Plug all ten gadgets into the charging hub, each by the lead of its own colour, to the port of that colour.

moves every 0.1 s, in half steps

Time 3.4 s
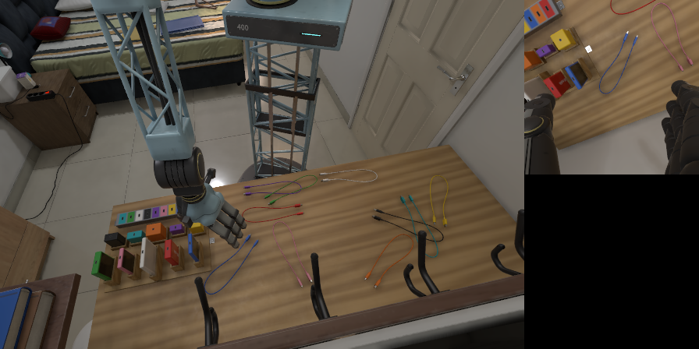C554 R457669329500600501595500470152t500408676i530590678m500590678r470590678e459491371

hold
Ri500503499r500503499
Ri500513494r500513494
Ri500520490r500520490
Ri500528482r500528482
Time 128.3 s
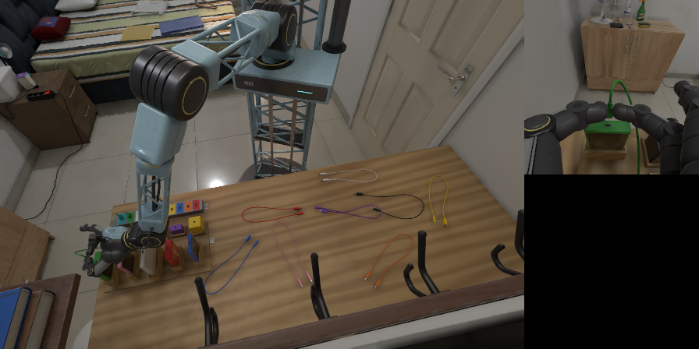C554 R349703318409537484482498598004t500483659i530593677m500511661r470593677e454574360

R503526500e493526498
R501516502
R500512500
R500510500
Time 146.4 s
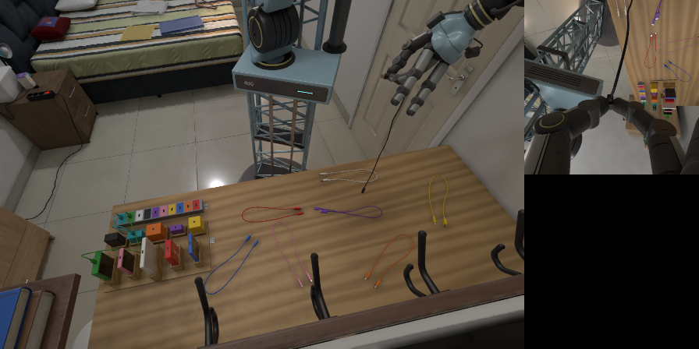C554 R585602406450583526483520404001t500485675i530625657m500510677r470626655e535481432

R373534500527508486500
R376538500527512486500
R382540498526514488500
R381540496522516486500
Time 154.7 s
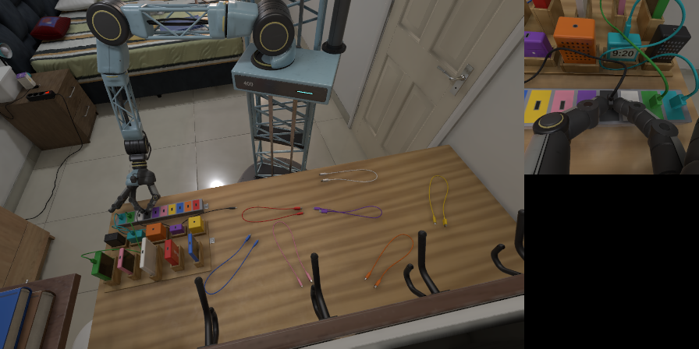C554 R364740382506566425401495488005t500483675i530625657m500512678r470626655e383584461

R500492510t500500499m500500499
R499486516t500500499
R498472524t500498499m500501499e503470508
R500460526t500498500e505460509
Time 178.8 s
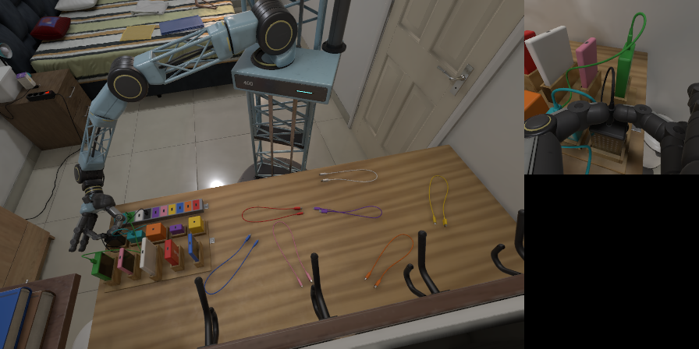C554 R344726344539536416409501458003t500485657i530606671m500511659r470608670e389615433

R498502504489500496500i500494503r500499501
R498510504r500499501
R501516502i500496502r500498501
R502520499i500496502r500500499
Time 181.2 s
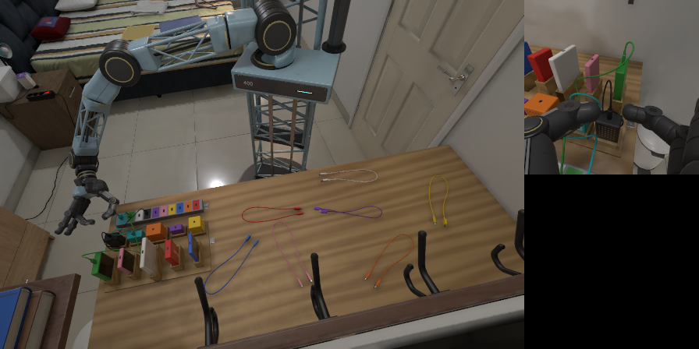C554 R339713354540532414409500458027t500474658i530620661m500524660r470625657e385606442

Rt500493508m500508507
Rt500474519m500528518
Rt500449520m500552519
Rt500444511m500557510
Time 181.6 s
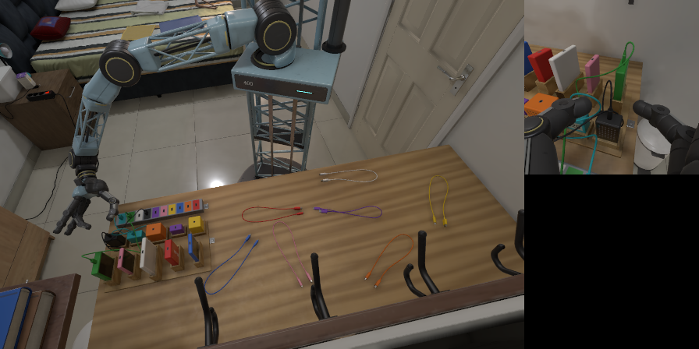C554 R339713354540531414409500458074t500452675i530625657m500550678r470625657e385606442

Rt500459502
Rt500477497i500499500m500520497
Rt500488497
hold
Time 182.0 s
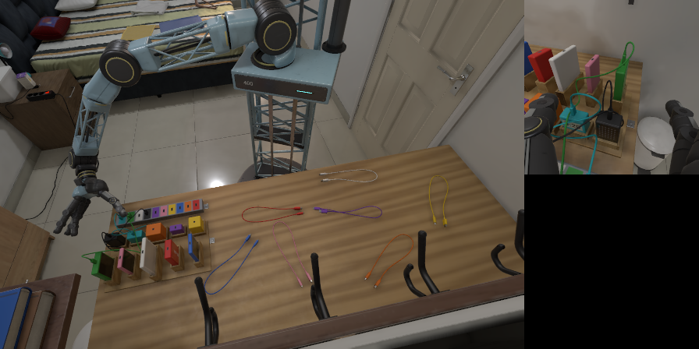C554 R339713354540531414409500458152t500410677i530624657m500590678r470625657e385606442

R502496499t500499499m500499500
R513486497501504502500t500505500i500501500m500495500
R528474494504508502500t500508500m500492500
R544474491508512504500t500510499m500490499
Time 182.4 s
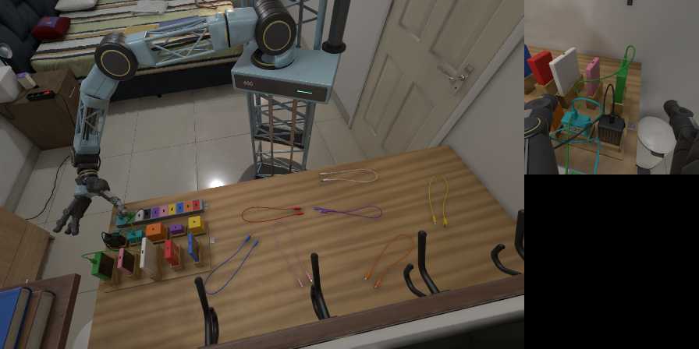C554 R342710353537533413408500461149t500413677i530626656m500585679r470625657e385598442

R555480490511516504500t500510499m500490499
R560484489511518504500t500509499m500490499
R566482487514520505500t500507500m500490500e513402497
R570482486515524503500t500506500m500489500e518402497
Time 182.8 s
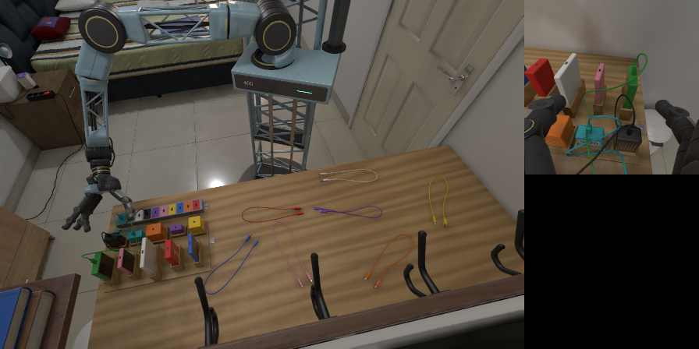C554 R354706351523541412403500474125t500424676i530625657m500572678r470625657e386577443

R575482485517524502500t500506500m500488500
R570486486517524502500t500507500m500488500
R563490487517524502500t500508500m500488500e513440517
R561490488516522501500t500508499m500489500
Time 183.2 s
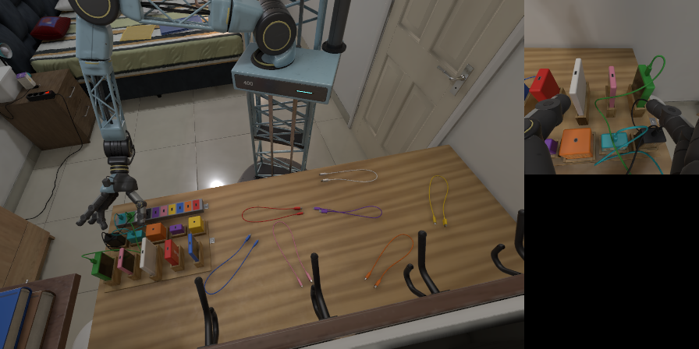C554 R369704348505552415400499494104t500431676i530625657m500558678r470625657e390561445

R560490489516522501500t500508499m500488500
R557494486516522501500t500509500m500488500
R556496484516522498500t500509500m500488500e539450427
R555498486516524498500t500510500m500488500e548450412
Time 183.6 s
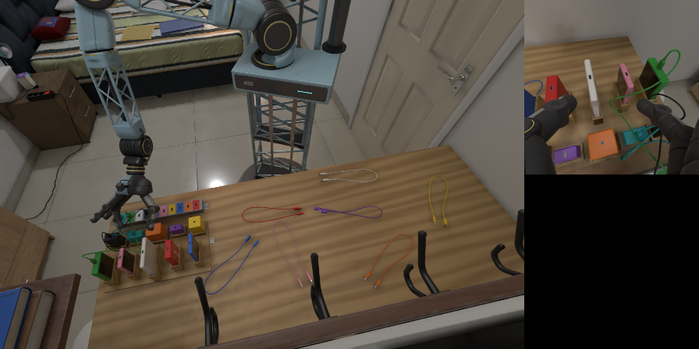C554 R381702346492561421401500510081t500440676i530625657m500545678r470625657e395550438

R556496484516524498500t500510500m500488500e555452407
R557498486516526498500t500509500m500488500e563454401
R559500485518530497500t500510500m500488500e573456395
R555502486516528495500t500511500m500488500e574466402
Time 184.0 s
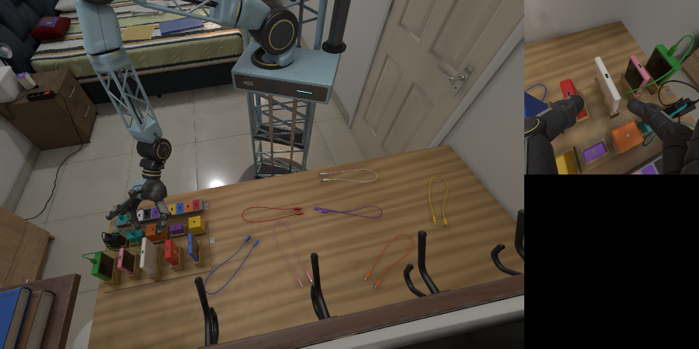C554 R393702344479570432404499530057t500450676i530625657m500531678r470625657e408541418

R537500489512518496500t500512500m500489500e557474430
R521500491507512499500t500512500m500495500e540484454
R516502495506510498500t500512500m500495500e545488447
R519504495506510498500t500512500e566484426
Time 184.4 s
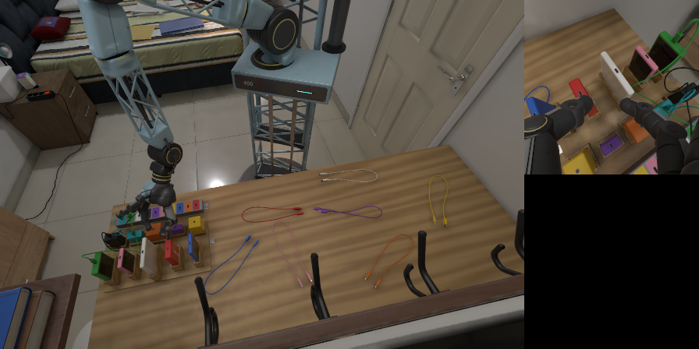C554 R400703343473575440408499540035t500463676i530625657m500522678r470625657e419536405

R519500493506508498500t500512500m500498500e584484415
R518500494506508498500t500512500e589488416
R516500495506510498500t500505498i500499501m500490497r500499501e590492420
R518500494506510498500t500501500i500499500m500499500r500499500e592494426
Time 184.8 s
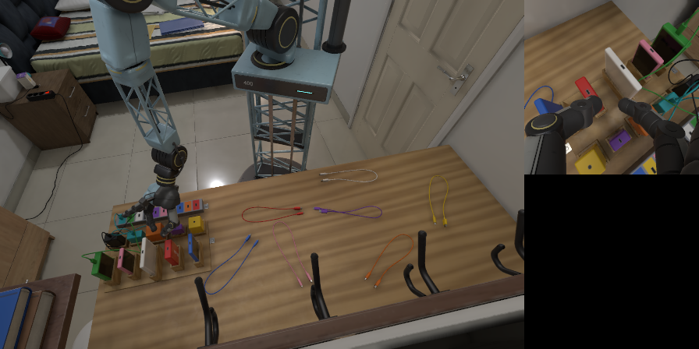C554 R403703342471578445411499546019t500476676i530625657m500518678r470625657e436534389

R519502493506510498500t500502500m500501500r500499500e590500433
R521502494506510498500t500504499m500497499r500499500e589502439
R524502494506512498500t500513496i500499500m500482493r500496504e596504438
R527502492508514497500t500501501i500505495m500502501r500502499e603506440
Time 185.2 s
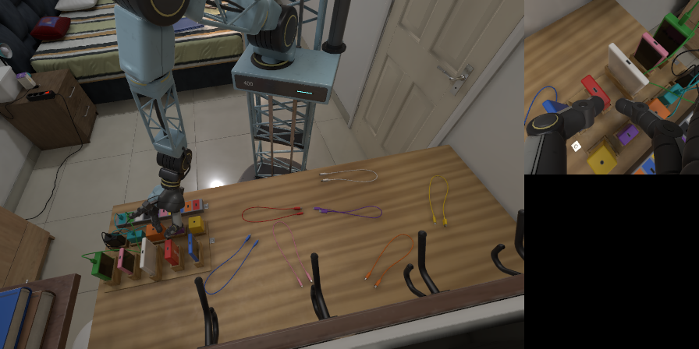C554 R408703341469581450415500552009t500479674i530619662m500512676r470623658e455534376

R531502491509516495500t500499501i500505496r500502499e602508446
R529504492509516495500i500505495e594508455
R528504491509516495500t500498501i500505496e584506465
R529504492509516495500i500505496e574504475
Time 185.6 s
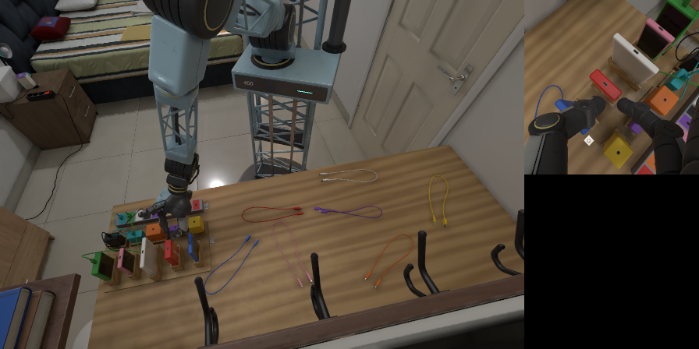C554 R414704339467585459422499562016t500479675i530620662m500518678r470625657e474535367

R547504489512524493500e584500478
R569508482519538485500e588494483
R586510477520546480500e564488494
R587514475519548475500e522486506
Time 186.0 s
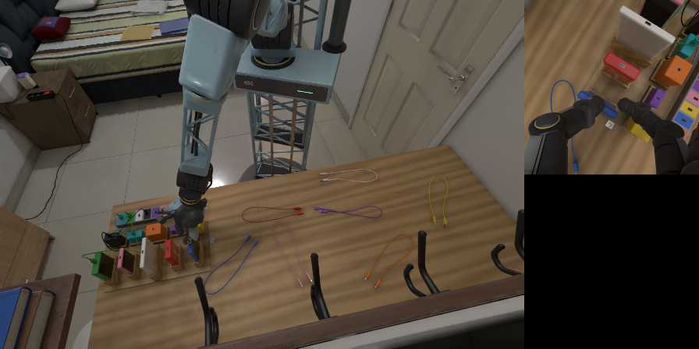C554 R427706336467592477440498580017t500478676i530625657m500519678r470625657e490534364

R582514479518548474500
R582514479516550472500
R584512478512548470500e410494524
R582514479510546470500e390504527
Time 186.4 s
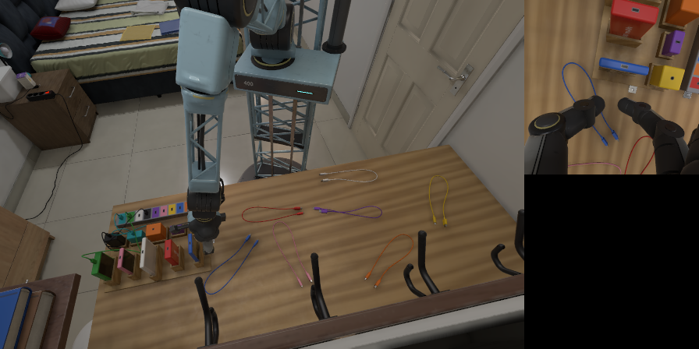C554 R446709333481598497471497596017t500478676i530625657m500519678r470625657e482532367

R580512479507548469500e381514529
R580514479503548468500e379524530
R581514480500546467500e382532533
R582516482497546467500e384540534
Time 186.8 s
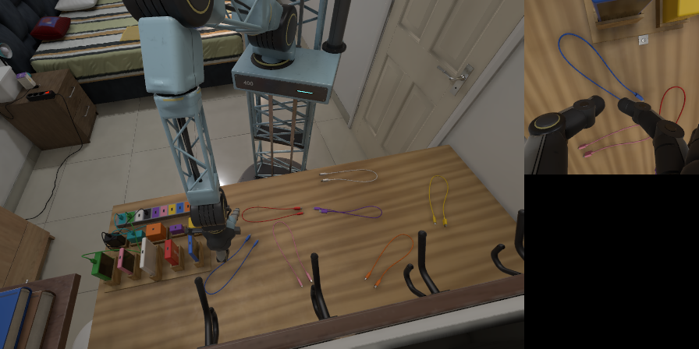C554 R464712329502600504506496600017t500478676i530625657m500519678r470625657e461536372

R582516482493548468500e394542534
R585516482491548469500e403548532
R588516483488546469500e417550526
R589516481485546471500e439546517
